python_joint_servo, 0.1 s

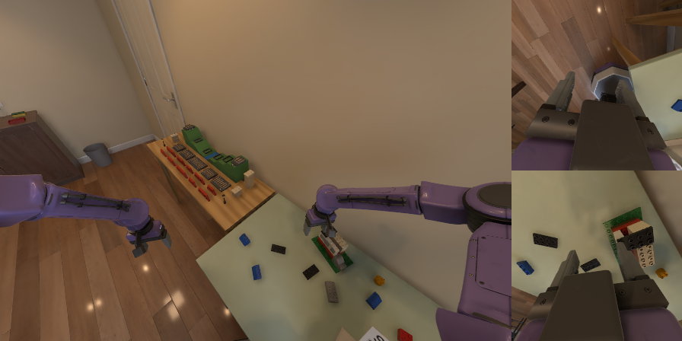R joints 115 51 37 104 -64 -64 56, 481 -296 122, 1 -1 -100, 7 -100 1, 68. L joints 134 22 2 106 -25 -35 29, 474 324 142, 0 0 -100, 9 -100 0, 73. Torso joints 826. Base. Camera 134 -9 770, 75 -8 -65, -11 -99 0
right.servo_j([2.002, 0.886, 0.640, 1.813, -1.125, -1.109, 0.983])
right.gripper.move(0.068)
left.servo_j([2.336, 0.389, 0.027, 1.843, -0.430, -0.619, 0.505])
left.gripper.move(0.073)
torso.move(0.826)
base.move(0.000, 0.000, 0.000)

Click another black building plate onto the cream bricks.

right.servo_j([1.907, 0.660, 0.632, 1.796, -1.176, -0.948, 1.402])
left.servo_j([2.338, 0.390, 0.027, 1.844, -0.430, -0.621, 0.505])
